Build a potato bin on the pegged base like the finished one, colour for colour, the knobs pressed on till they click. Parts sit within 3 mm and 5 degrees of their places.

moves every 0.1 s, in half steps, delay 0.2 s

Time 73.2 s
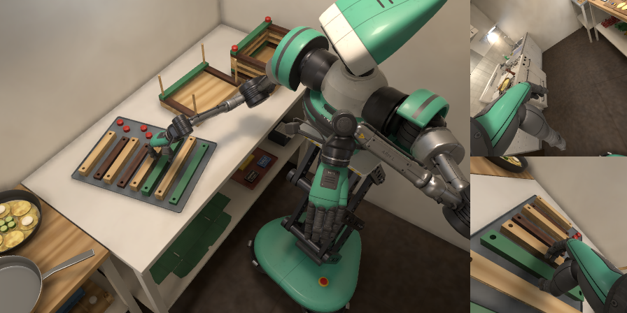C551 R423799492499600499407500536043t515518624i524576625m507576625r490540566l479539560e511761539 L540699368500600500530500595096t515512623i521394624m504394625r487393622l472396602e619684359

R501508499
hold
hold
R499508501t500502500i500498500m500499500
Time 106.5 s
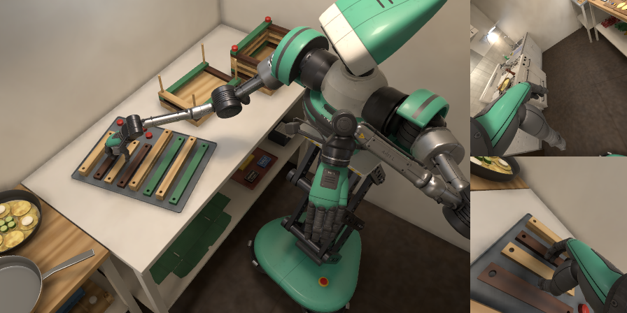C551 R382803497500600499407500536042t515518624i524575625m507576626r491540565l479539560e487748513 L540699369500600500530500595096t515512623i521394624m504394625r487393622l472396602e619684359

hold
hold
hold
R501506501t500505500i500495500m500494500
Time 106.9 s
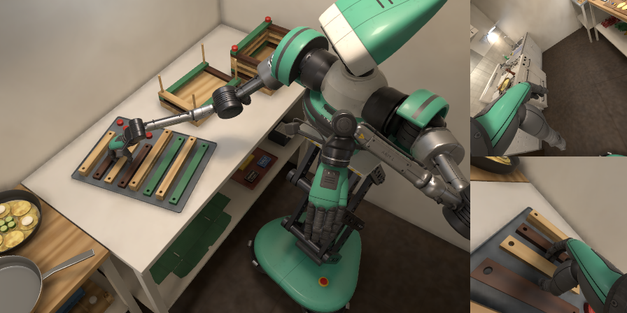C551 R382807497500600500407500536042t515518624i524575625m507576626r491540565l479539560e487748513 L540699368500600500530500595096t515512623i521394624m504394625r487393622l472396602e619684359

R500510500i500490500
R500512500t500505500i500495500
Rt500504500i500495500m500495500
Rt500504500i500497500m500496500
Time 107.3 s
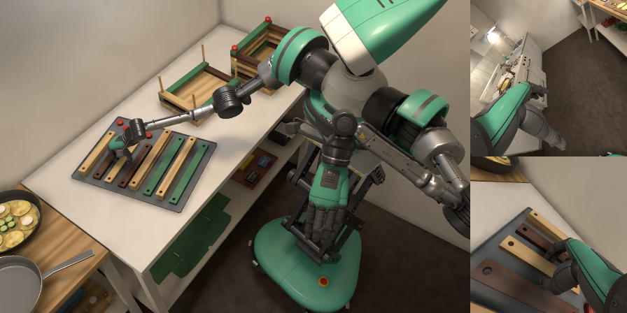C551 R382808498499600500407499536035t515522624i524571625m506573626r491540565l479539560e486748513 L540699368500600500530500595096t515512623i521394624m504394625r487393622l472396602e619684359

Rt500504500
Rt501511498i499495499m500497499l500500499
R501508501t502523493i499490497m500492497r500500497l500500497
Rt503527490i498488496m499489495
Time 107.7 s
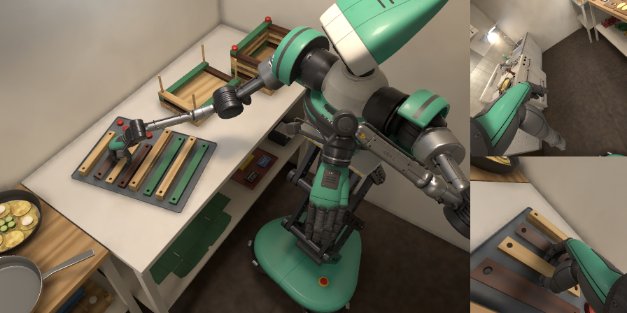C551 R382808497498600500407499536027t515524625i524567626m506566625r491540565l479539560e487748513 L540699368500600500530500595096t515512623i521394624m504394625r487393622l472396602e619684359

Rt502522493i499490497m499491496
Rt502519495m499490497r500500497l501501498
Rt502518495m500491497l501501498
R501498501r499500497l501501498
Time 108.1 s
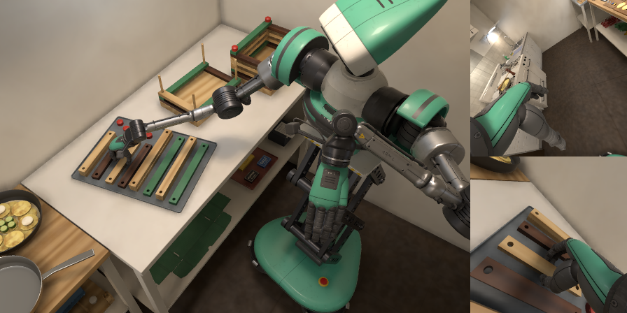C551 R382809497499600500407500536025t515527624i524566625m506566625r491540563l479539557e486748512 L540699368500600500530500595096t515512623i521394624m504394625r487393622l472396602e619684359

R501482501t501514496i499493498m500493498r499500497l500500498
R503462506t501512497m500494498l500500498
R515436522r500501497l500500498
R532418539t501514497m500493498l500501498
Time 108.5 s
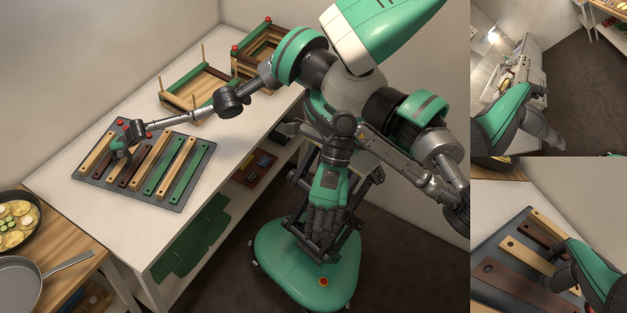C551 R382806498500600500407500536025t515526624i524566625m506566625r490540559l479540554e487748514 L540699368500600500530500595096t515512623i521394624m504394625r487393622l472396602e619684359

R544410556t501516496i499492498
R550410567t501517496m499492497r500501499l500501499
R555410571t501516496r500502499l500501499
R555410571500496497500t501515496m499493497
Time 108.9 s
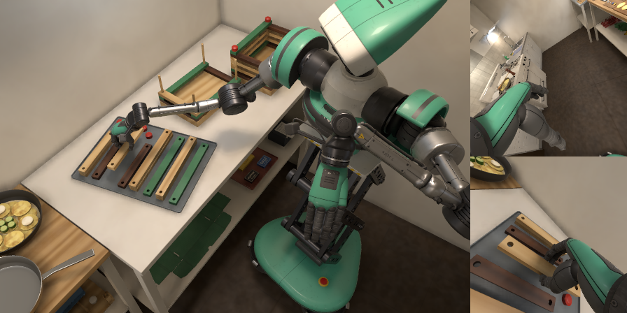C551 R390789507499600500407499536025t515526624i524566625m507566625r490541557l478541552e494753527 L540699368500600500530500595096t515512623i521394624m504394625r487393622l472396602e619684359

R555412571500486497500
R556416572501478499500t501514497i499493499
R562432580500472500500
R570454590499466499500i499493498m500493498
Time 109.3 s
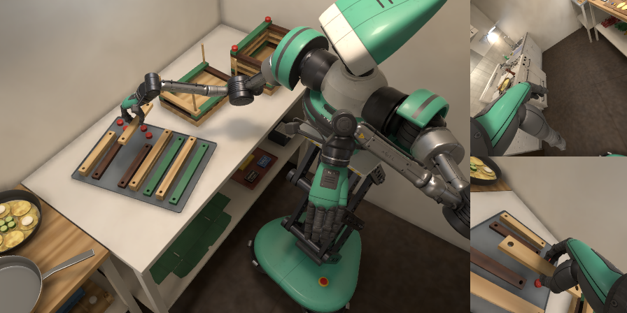C551 R401770522499600500405499530025t515526624i524566625m506566625r490542556l478542551e501754540 L540699368500600500530500595096t515512623i521394624m504394625r487393622l472396602e619684359

R574476597500462497500t501514497m500494498
R576490598501462499500t501512497i499494498m500495498
R577496599500460500500t501511498i500495499m500495499
R576496601500460500500
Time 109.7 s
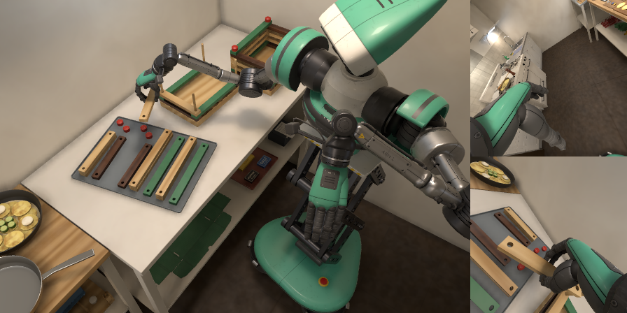C551 R416762541499600500400499506025t515526625i523566625m506566625r490542556l478542551e514756550 L540699368500600500530500595096t515512623i521394624m504394625r487393622l472396602e619684359

R577496602499462499500
R579498601500462497500t501510498m500495498
R577498599501460499500t500508498i499496499m500496498
R577498599500460500500t500506498i499497499m500497498r499500501l501499501
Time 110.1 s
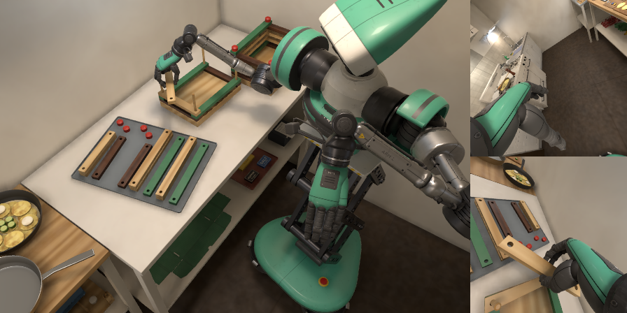C551 R433761563499600500403499478026t515526625i524566626m506566626r490542556l478542551e525756556 L540699368500600500530500595096t515512623i521394624m504394625r487393622l472396602e619684359

R577500599499462499500t500505499m500498499r500500502l501499502
R576502598499462499500t501507498m500497499r500499503e538460550
R576504598501462499500t501511498i500495499m500495499e550440564
R576502598501462499500t502517496i499492498m499492498r499500500e550428564
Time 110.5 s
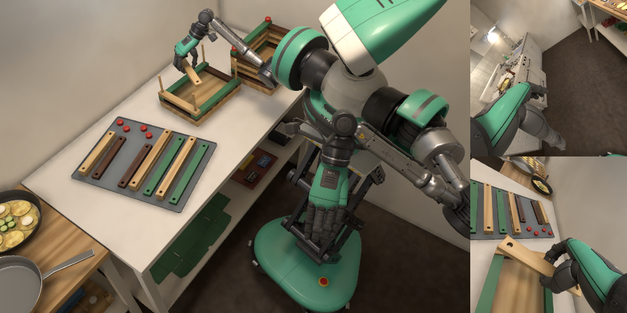C551 R449761584499600500413500450027t515525624i524566625m506566625r490542557l479541552e533751564 L540699368500600500530500595096t515512623i521394624m504394625r487393622l472396602e619684359

R571500594500464500500t502519495i499491498m499491497r500501498l500500499e529436548
R562502583500468500500t502517496e509448535
R546502560500476500500t501515496i499492498m500493497r500501498l500501498e500464521
R530502538501484499500t501514496i499493498
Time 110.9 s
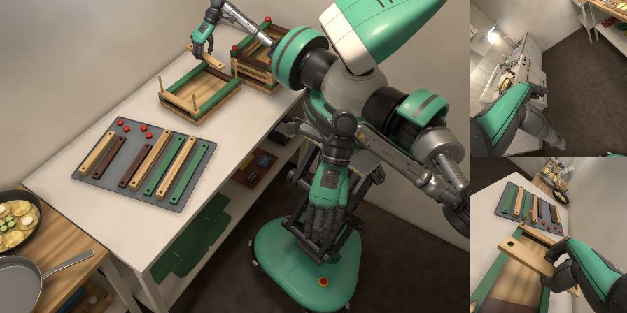C551 R463761603500600501428500431025t515526624i524566625m506566625r490542558l479541553e539740574 L540699369500600500530500595096t515512623i521394624m504394625r487393622l472396602e619684359

R516502518501492499500t501512497i499494498m500495498
Rt501511497
Ri499495499
Rt501513497i499494499m500494498
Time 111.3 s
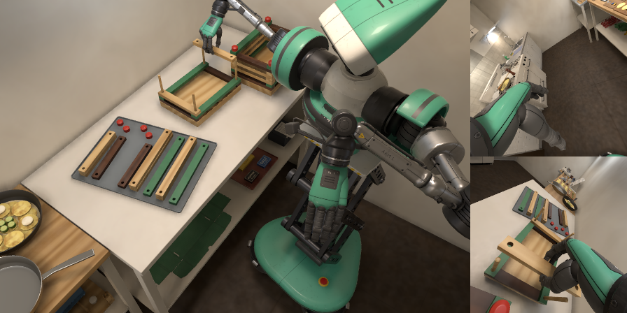C551 R470762612500600501438500422025t515526624i524566625m506566625r490543556l478542551e539734577 L540699368500600500530500595096t515512623i521394624m504394625r487393622l472396602e619684359

Rt501514497l501498503
hold
Rl501498503
Rl502498503
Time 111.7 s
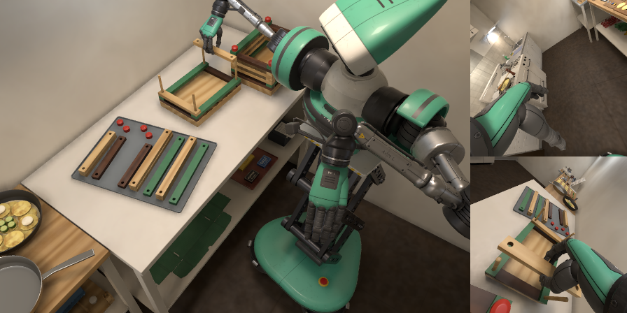C551 R471762612500600501437501422025t515526624i523566626m507566625r490543556l479541552e539734577 L540699368500600500530500595096t515512623i521394624m504394625r487393622l472396602e619684359

hold
Rl502498503
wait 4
R508498510
R514500518
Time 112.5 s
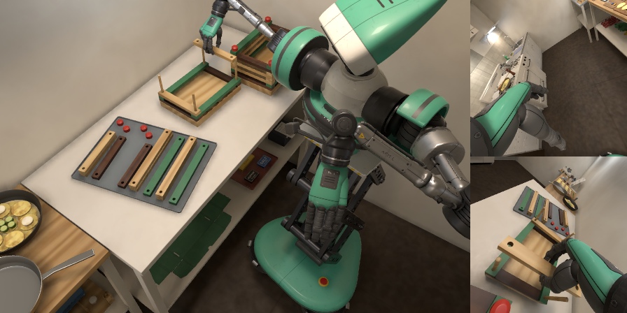C551 R470762612500600501437501422025t515526624i523566626m507566625r490543556l480537557e539734577 L540699368500600500530500595096t515512623i521394624m504394625r487393622l472396602e619684359

R517504523
R517508520
R512508514
R506510505
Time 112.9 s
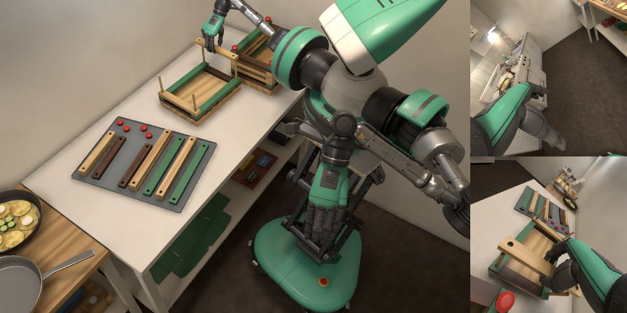C551 R473762615500600501437501422025t515526624i523566626m507566625r490543556l480537557e539733578 L540699368500600500530500595096t515512623i521394624m504394625r487393622l472396602e619684359

R501510501
R501508499
R500506497
R499504499
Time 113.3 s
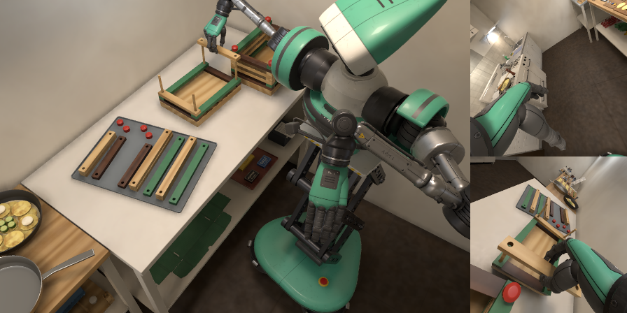C551 R474764617500600501437501422025t515526624i523566626m507566625r490543556l480537557e539733578 L540699368500600500530500595096t515512623i521394624m504394625r487393622l472396602e619684359

R499502501
R497502503
R500502503
R503502503
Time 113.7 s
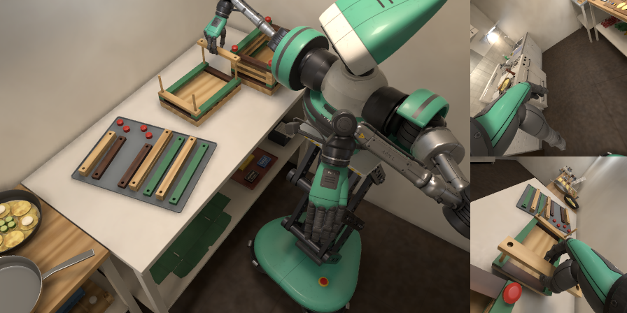C551 R474766617500600501437501422025t515526624i523566626m507566625r490543556l480537557e539733578 L540699368500600500530500595096t515512623i521394624m504394625r487393622l472396602e619684359

R501502501
R499502499
R499502499
hold
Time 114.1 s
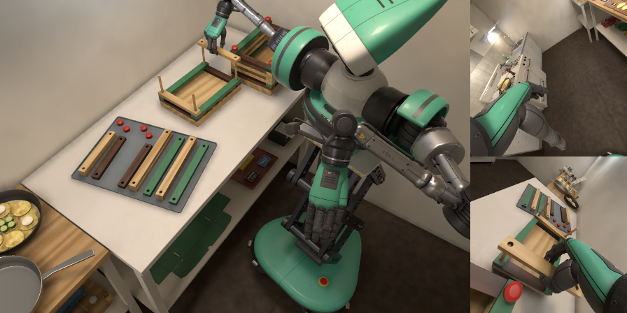C551 R474766618500600501437501422025t515526624i523566626m507566625r490543556l480537557e539734578 L540699368500600500530500595096t515512623i521394624m504394625r487393622l472396602e619684359

hold
hold
R500516500
R500536500
R500556500
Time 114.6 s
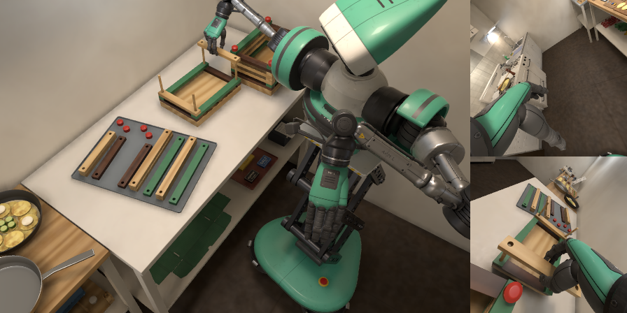C551 R474767617500600501437501422025t515526624i523566626m507566625r490543556l480537557e539734578 L540699368500600500530500595096t515512623i521394624m504394625r487393622l472396602e619684359

R500570500
R500578500
R500576500
R500558500
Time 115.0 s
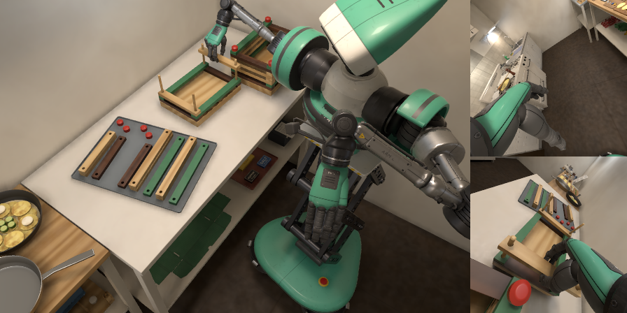C551 R474778618500600501437501422025t515526624i523566626m507566625r490543556l480537557e539737576 L540699368500600500530500595096t515512623i521394624m504394625r487393622l472396602e619684359

R500540500
R500520500
hold
hold
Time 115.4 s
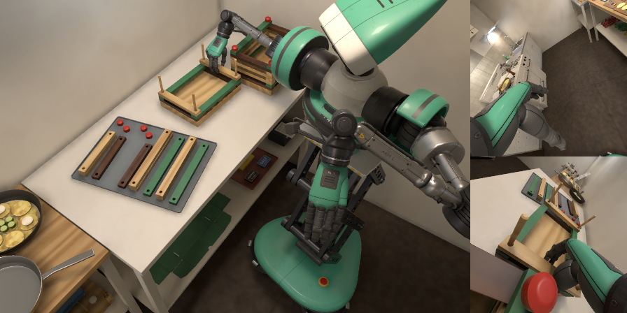C551 R475792618500600501437501422025t515526624i523566626m507566625r490543556l480537557e537739574 L540699368500600500530500595096t515512623i521394624m504394625r487393622l472396602e619684359

hold
R500500500t501510498i499495499m500495499l500499501
Rt500503500i500498500m500498500
Rt500499500i500501500m500501500l500501500
Rt500499500i500502500l500501499
Rt500499500i500502500m500502500
Rt500498500i500503500m500503500l501500500
R500498500t500497500i500503500m500503500l501500500
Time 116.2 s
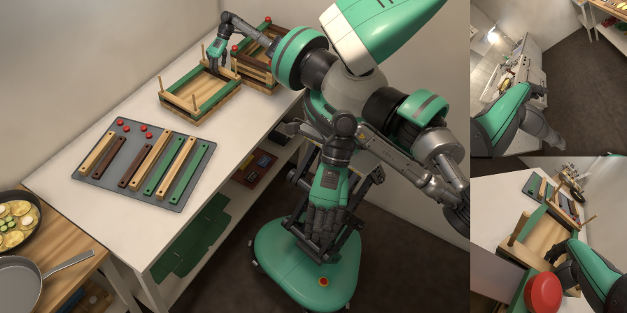C551 R475792618500600501437501422029t515524625i523568626m507568625r490543556l479538557e537739574 L540699368500600500530500595096t515512623i521394624m504394625r487393622l472396602e619684359

R500498500i500503500m500503500r500500501
R500496500t500499500r500500503l500501501
R500482500t500498500i500504500m500504500r500499504
R500460500
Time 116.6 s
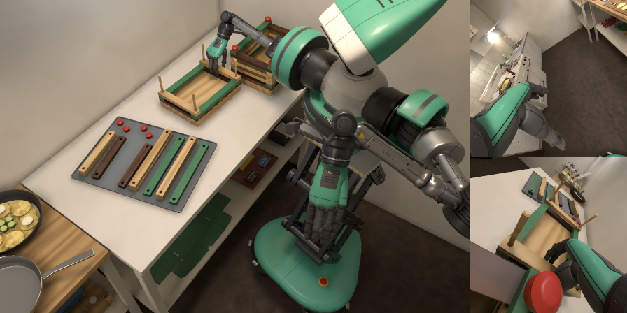C551 R475792618500600501437501422035t515521625i523571626m507571625r490543557l480537557e537739574 L540699368500600500530500595096t515512623i521394624m504394625r487393622l472396602e619684359

R500434497r500498506l500500501
R497414489l500500501
R485424454r500499504
R475444418r500500502l500501501
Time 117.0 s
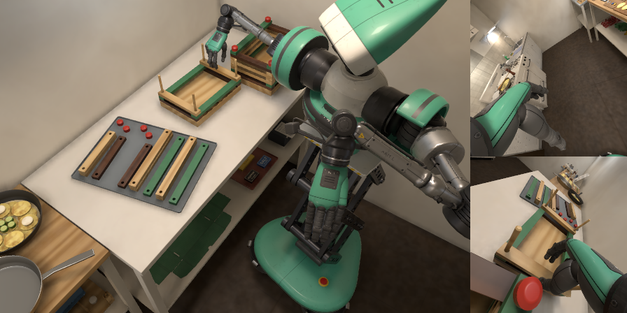C551 R474778617500600501437501422040t515520625i523575626m507574625r490541563l479538558e539738575 L540699369500600500530500595096t515512623i521394624m504394625r487393622l472396602e619684359

R469462397499502499500r500500502e532526483
R466472388499506499500e533520484
R466478386499518499500e530528476
R466478386499530501500
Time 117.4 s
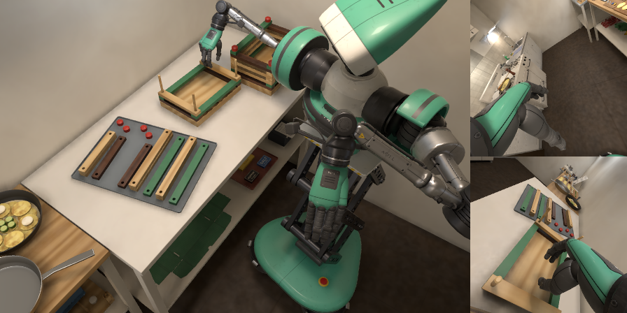C551 R469770600500600502436502423040t515519625i523575626m507574625r490541566l479539559e544742573 L540699368500600500530500595096t515512623i521394624m504394625r487393622l472396602e619684359

R464478387499536501500
R464476387497538500500
R464478387497538500500
R464482387499538501500
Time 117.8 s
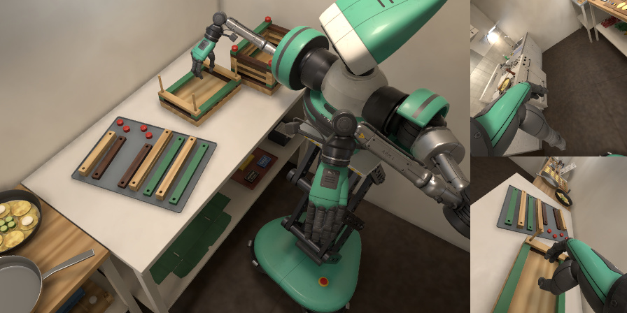C551 R462765575500600502421501438040t515519625i523575626m507574625r490541566l479539560e549748567 L540699368500600500530500595096t515512623i521394624m504394625r487393622l472396602e619684359

R466494386499540501500
R466510388499540501500
R468530393500538500500
R469546397500536500500
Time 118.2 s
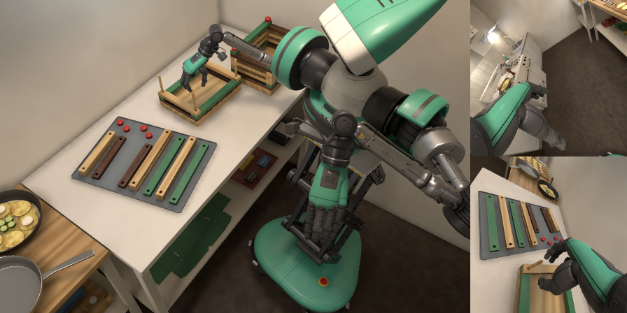C551 R454763550500600501407500463040t515519625i523575626m507574625r490541566l479539560e549753562 L540699368500600500530500595096t515512623i521394624m504394625r487393622l472396602e619684359

R469552400499536501500
R469554400499536501500
R469554400500534500500e461542438
R469554400500534500500e457542426
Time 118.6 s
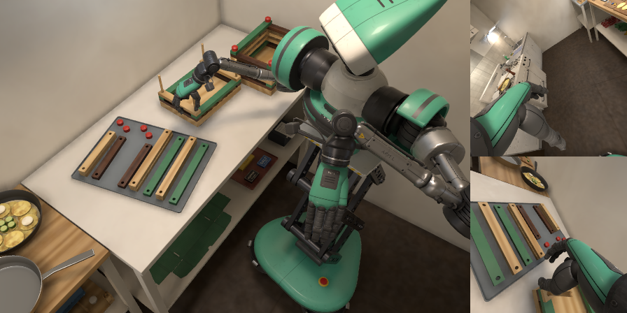C551 R447774525500600500400500493040t515519625i523575626m507574625r490541566l479539560e543760554 L540699368500600500530500595096t515512623i521394624m504394625r487393622l472396602e619684359

R469554397500536500500
R469552400501534501500
R471550407501532501500
R476544419501528501500
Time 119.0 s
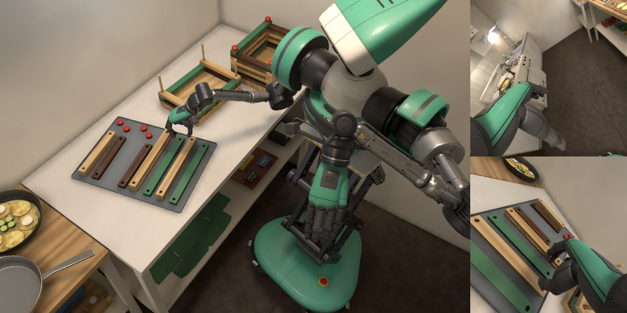C551 R440786503500600500402500519040t515519625i523575626m507574625r490541566l479539560e533768538 L540699368500600500530500595096t515512623i521394624m504394625r487393622l472396602e619684359

R483532439500522500500
R488520460500514500500
R495510482
hold
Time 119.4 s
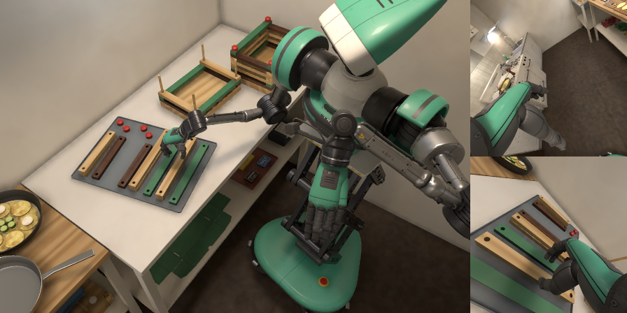C551 R436793489500600500406500535040t515519625i523575626m507574625r490541566l479539560e527770525 L540699368500600500530500595096t515512623i521394624m504394625r487393622l472396602e619684359

R500500500499500501500
hold
hold
hold
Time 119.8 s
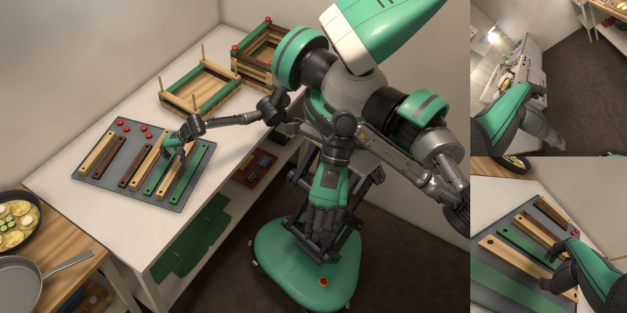C551 R436794488500600500406500535040t515519625i523575626m507574625r490541566l479539560e527770524 L540699368500600500530500595096t515512623i521394624m504394625r487393622l472396602e619684359

R501504501
R503512500
R503522500500502500500
R503530500
R503536500
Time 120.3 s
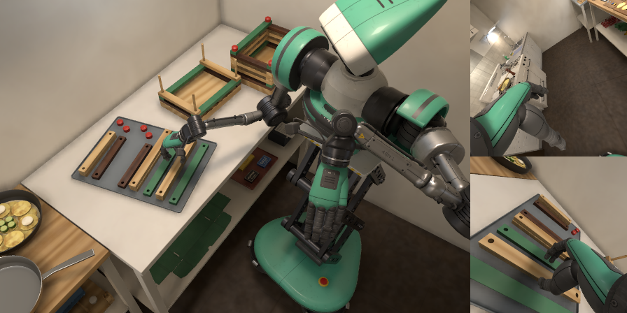C551 R436797488500600500407500536040t515519625i523575626m507574625r490541566l479539560e528771525 L540699368500600500530500595096t515512623i521394624m504394625r487393622l472396602e619684359

R501538499
R500526500
R500508500
hold
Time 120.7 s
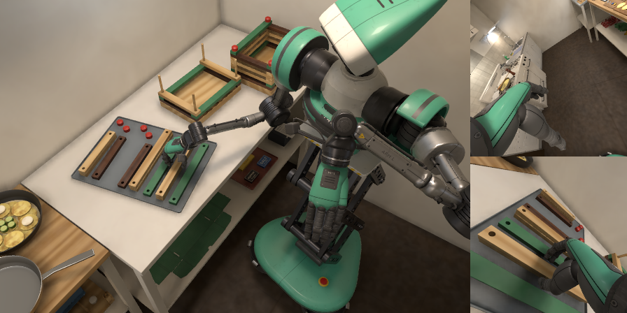C551 R436804488500600500407500536040t515519625i523575626m507574625r490541566l479539560e530771525 L540699368500600500530500595096t515512623i521394624m504394625r487393622l472396602e619684359

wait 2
R500502500t500504500i500495500m500497500
R500506500t500506500i500493500m500495500
Ri500493500m500495500
Rt500505500i500495500m500495500
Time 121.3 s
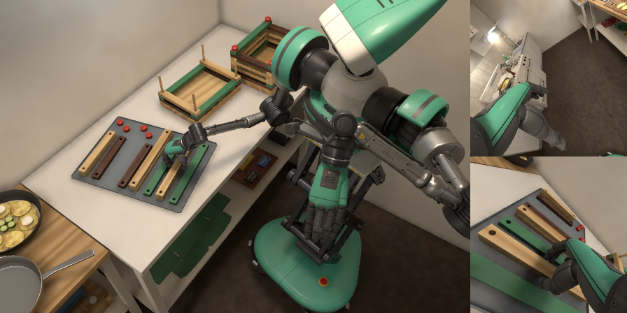C551 R436804488500600500407500536034t515522625i523571626m507572625r490541566l479539560e530771525 L540699368500600500530500595096t515512623i521394624m504394625r487393622l472396602e619684359

Rt500504499i500496499m500498499
Rt501514496i499491497m499494498r500500498l500500498
Rt502524492i499487496m499490496r500500497l501500497
hold
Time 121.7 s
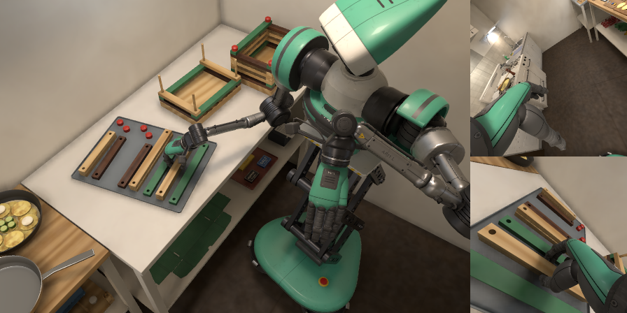C551 R436805488500600500407500536027t515525625i524567626m507568625r490541566l479539559e530771525 L540699368500600500530500595096t515512623i521394624m504394625r487393622l472396602e619684359

Ri499487497m500490497r500500497l501501497
Ri498487496r500500497
Rt502520494l500500498
Rt502518495i498489497m499492497r500500497l500500498
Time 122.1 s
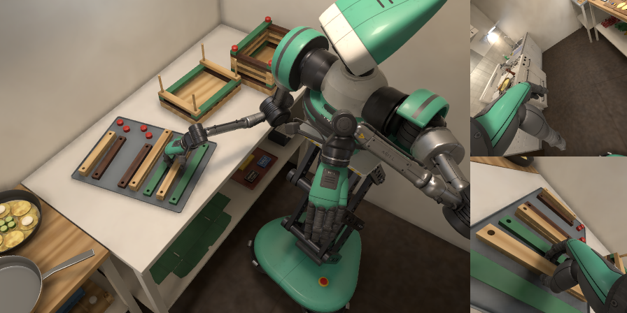C551 R436805488500600500407500536025t515527624i524567626m507567625r490541562l479540556e530771525 L540699368500600500530500595096t515512623i521394624m504394625r487393622l472396602e619684359

R500496500t502515496i499491498m499494498l500500498
R500480500t502514497i499492498r500501497l500501498
R500460500t502512497i499492498m500495498r500501497l500501498
R500432500t501511497i499493498m500496498e477496501
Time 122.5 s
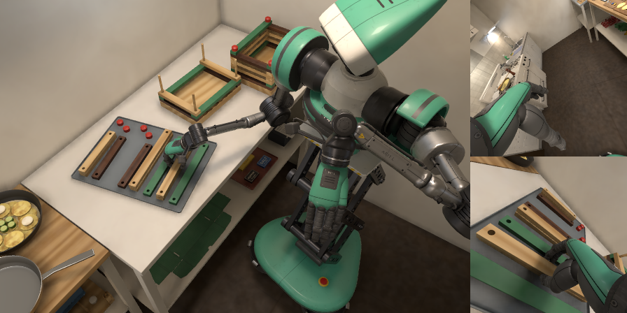C551 R436803488500600500407500536025t515527624i524567626m506567625r490541559l479540553e530771525 L540699368500600500530500595096t515512623i521394624m504394625r487393622l472396602e619684359

R500408500t501510498m500497499r499501498
R500390500i499494498l500501499
R499382501t502513497i499493498m500495499r499501499
R499384513t502514496i499492498r500501499
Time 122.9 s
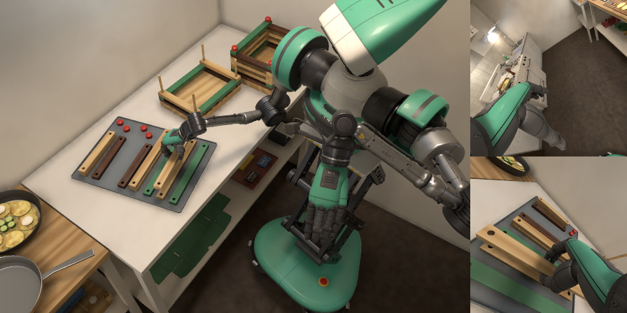C551 R436785488499600500407499536026t515526624i524566625m506567625r490542556l478541552e524770524 L540699368500600500530500595096t515512623i521394624m504394625r487393622l472396602e619684359

R499394531501502499500t502515496i499491498m500494498
R496426567501506499500
R495462601500508500500t501514497e496492540
R496484618499508499500t501513497
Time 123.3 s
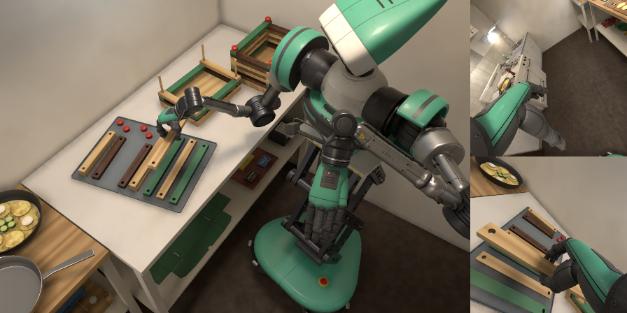C551 R436764496500600500407499538025t515527624i524567626m507567625r490543556l478542551e515767523 L540699368500600500530500595096t515512623i521394624m504394625r487393622l472396602e619684359

R495492622500508500500
R493496621500508500500t502513497i499492498m499495498
R495498619501508501500t502512497i499493498m499496499
R495498619501510501500t502511497
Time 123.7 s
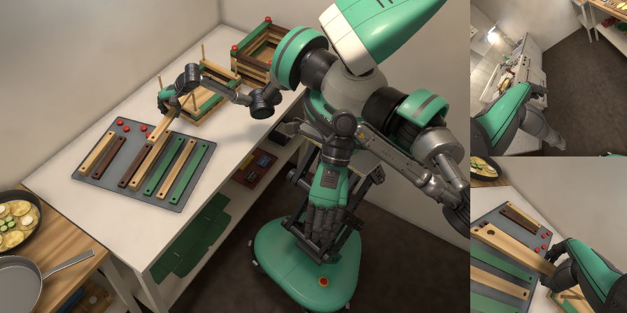C551 R434761521500600500410500543025t515526624i524566626m507567625r490543556l478542551e518766532 L540699369500600500530500595096t515512623i521394624m504394625r487393622l472396602e619684359

R495498619503510500500m500496499
R495500619501508499500
R495500619500508500500t501513497
R495498619501510501500t501515497i499491498m500495498e502486534
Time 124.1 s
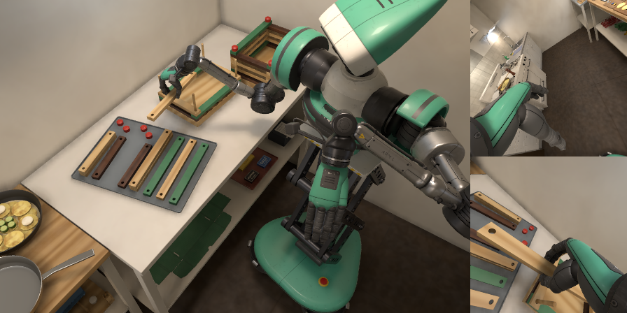C551 R433761544500600500413500548026t515526624i524566626m506567625r490543556l478542551e520766536 L540699368500600500530500595096t515512623i521394624m504394625r487393622l472396602e619684359

R495498619501510501500t501515496m500494498e498482536
R495498619501510501500e493480534
R496500618501510501500t501513497i499492498m500495498
R495500619501508501500t501512497
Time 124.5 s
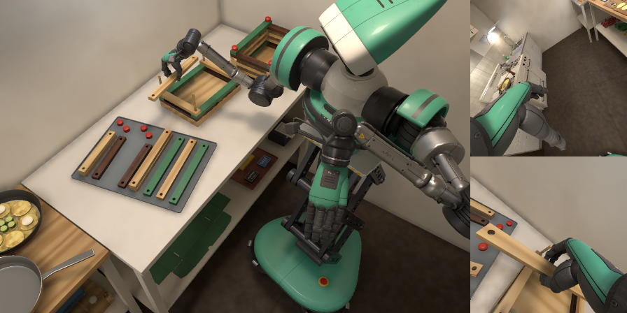C551 R432761570500600500416500554025t515526624i524566626m507567625r490543556l478542551e520762543 L540699368500600500530500595096t515512623i521394624m504394625r487393622l472396602e619684359

R495498616503508500500t501510498i499493498m500496499
R496500609503508500500
R496502596501508501500t501510498i499494498m499497499
R497504572501506501500t502510498
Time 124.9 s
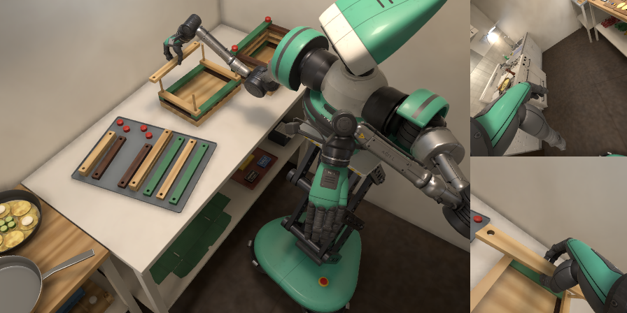C551 R431761599500600501420499560026t515526625i524566626m507567625r490543556l478542551e515755552 L540699368500600500530500595096t515512623i521394624m504394625r487393622l472396602e619684359

R497506545t502509498
R500504521501502499500t502510498
R500500506t501512497i499493498m500496498
Rt501513497
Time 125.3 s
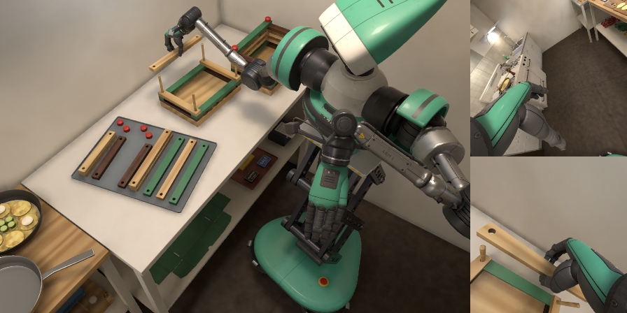C551 R430762610500600501422500562026t516526625i524566625m506567625r490543556l478542551e513752555 L540699369500600500530500595096t515512623i521394624m504394625r487393622l472396602e619684359

R499498499501500501500m500495499
Rt501515496i499492498m500495499
Ri499491498
Rl501498504
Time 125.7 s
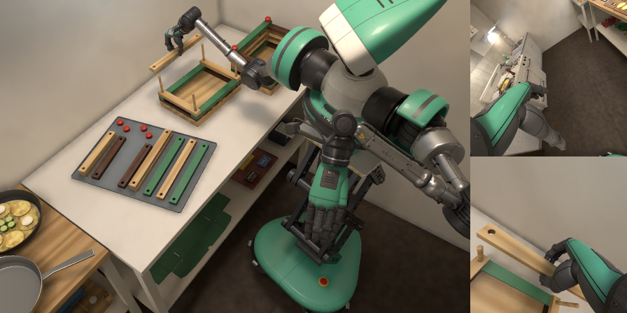C551 R430762610500600501422499562026t515526624i524566625m506567625r490543556l478542551e513752555 L540699368500600500530500595096t515512623i521394624m504394625r487393622l472396602e619684359

Rt502515496m500494498
hold
Rl502498503
hold
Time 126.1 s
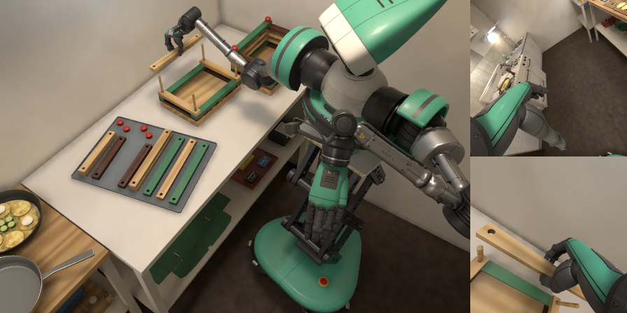C551 R430762610500600501422499562025t515526624i524566626m507567625r490543556l479540554e513752555 L540699368500600500530500595096t515512623i521394624m504394625r487393622l472396602e619684359

Rl502498502
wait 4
R510500492501502499500
R519500485
R523504480501504499500
